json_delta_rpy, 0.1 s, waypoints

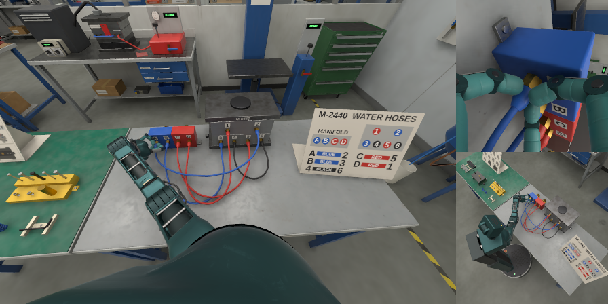R 531 489 58, 86 -4 -51, 41 -55 73, 12, tips 0 -19 137, 5 3 128, -15 9 138. Base. Camera 104 17 634, 61 14 -78, 22 -98 0

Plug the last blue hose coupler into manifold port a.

{"arm": {"position": {"x": -1.2, "y": 0.0, "z": -0.9}, "rotation": {"roll": -0.4, "pitch": 0.7, "yaw": -0.6}, "grip": 0.10, "thumb": {"thumb_x": 0.0, "thumb_y": -0.9, "thumb_z": 0.0}, "index": {"index_x": 2.5, "index_y": 1.7, "index_z": 0.9}, "middle": {"middle_x": -1.2, "middle_y": 0.5, "middle_z": -0.3}}}
